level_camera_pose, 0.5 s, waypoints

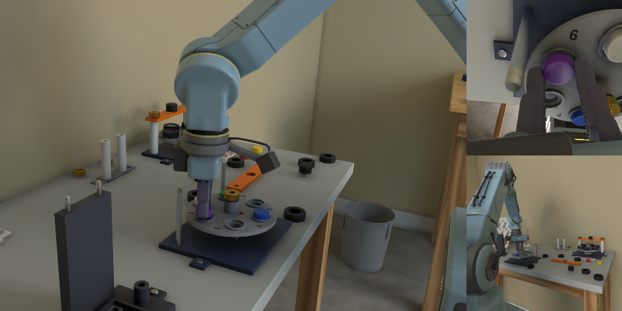R -28 299 639, 0 100 1, 7 -1 100, 23. Base. Camera 367, 2 32 95, 100 -5 0
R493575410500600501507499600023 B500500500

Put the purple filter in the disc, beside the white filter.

R493577410500600500507500600019
